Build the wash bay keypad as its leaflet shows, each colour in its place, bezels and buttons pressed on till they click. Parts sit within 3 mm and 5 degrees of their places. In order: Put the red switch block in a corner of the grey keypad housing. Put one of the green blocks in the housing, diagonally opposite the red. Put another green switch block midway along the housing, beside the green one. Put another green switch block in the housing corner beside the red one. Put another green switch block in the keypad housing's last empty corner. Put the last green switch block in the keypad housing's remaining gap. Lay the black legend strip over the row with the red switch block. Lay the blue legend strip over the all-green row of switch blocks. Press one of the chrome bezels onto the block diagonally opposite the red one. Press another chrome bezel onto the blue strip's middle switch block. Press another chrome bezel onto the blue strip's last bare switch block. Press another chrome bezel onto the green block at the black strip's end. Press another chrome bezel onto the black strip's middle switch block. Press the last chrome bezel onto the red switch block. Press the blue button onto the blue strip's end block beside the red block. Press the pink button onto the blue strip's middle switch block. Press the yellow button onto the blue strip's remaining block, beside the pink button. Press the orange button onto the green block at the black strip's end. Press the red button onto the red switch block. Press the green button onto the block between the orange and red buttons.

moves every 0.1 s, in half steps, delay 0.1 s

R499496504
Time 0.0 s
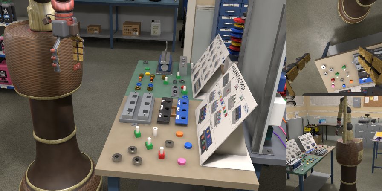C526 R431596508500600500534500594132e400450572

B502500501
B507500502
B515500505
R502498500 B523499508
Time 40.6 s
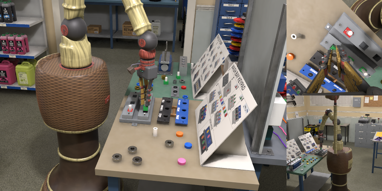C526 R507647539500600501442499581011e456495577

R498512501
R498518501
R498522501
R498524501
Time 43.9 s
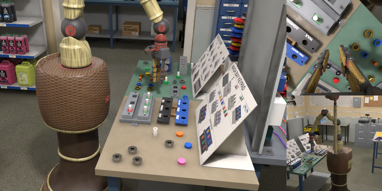C526 R525646605499600499442501582030e462492607

R531512615
R531512617
R530512613
R529512606
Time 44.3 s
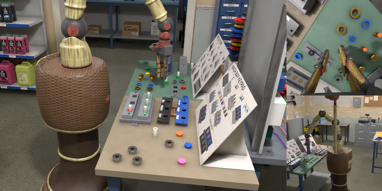C526 R531649628499600499442500582030e468496617

R522510586
R515506564
R506502532
R501500511
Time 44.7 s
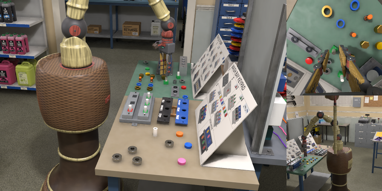C526 R536651644500600499442500582030e472499626

hold
hold
R507514498
R513530497
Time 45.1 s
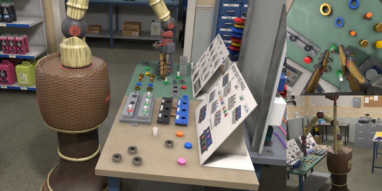C526 R536651644500600500442500581030e473500627

R511542497
R504536499500500500470
R496520499
R494506499
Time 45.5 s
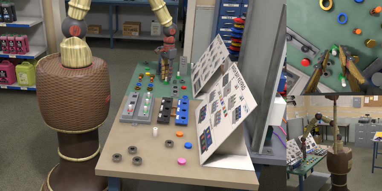C526 R538659644499600500442499581030e478505628

hold
hold
hold
hold
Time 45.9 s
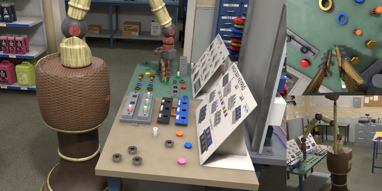C526 R538660644499600500442500581013e479506628

hold
hold
hold
R498478500
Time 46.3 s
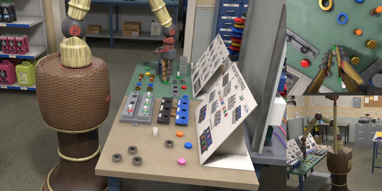C526 R538660644499600500442500581011e479506628

R497456497500502498500
R492430490500508498500
R483420477500514500500
R476436465500524502500
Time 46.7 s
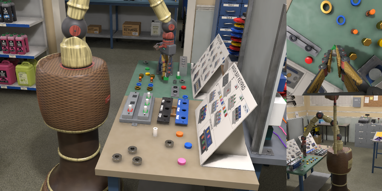C526 R537651643501600500445500583011e474501627

R468460455500534502500
R462482447500540502500
R459488442500542500500
R457490442500542500500
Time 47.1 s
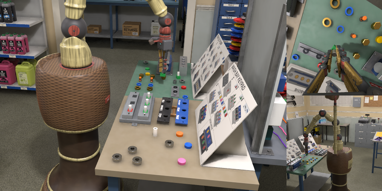C526 R531644634500600501466499594011e466494621

R455490439500540500500
R455490439498540501500
R455490439498542501500
R457490442500542502500
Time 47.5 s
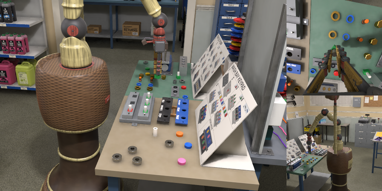C526 R523642622500600501494499600011e459491616

R457490440500542500500
R457490440500540500500
R455490439498540501500
R457490442498542501500
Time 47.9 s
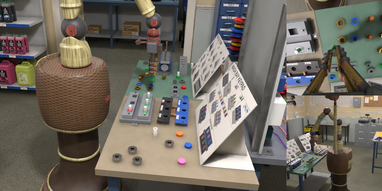C526 R514641610501600501522498597011e453488610

R459492442498542501500
R460492445500542500500
R462494447500540500500
R465494452500540502500
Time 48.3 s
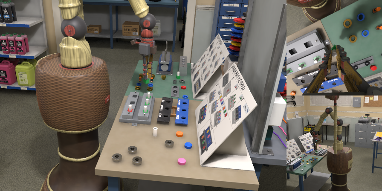C526 R507640599501600501550498587011e447486606

R464496454498540501500
R458498444498540501500
R451500432498538500500
R452510435500538500500
